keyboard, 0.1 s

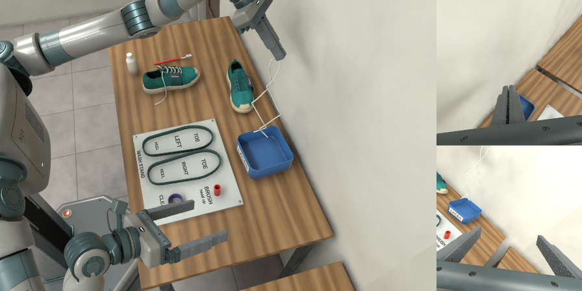R -26 739 299, 82 37 43, 56 -43 -71, 128. L 172 624 729, 58 77 -28, -43 0 -90, 2. Base. Camera 1114, 1 83 56, 100 -1 0

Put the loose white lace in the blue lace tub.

L> d2 s6
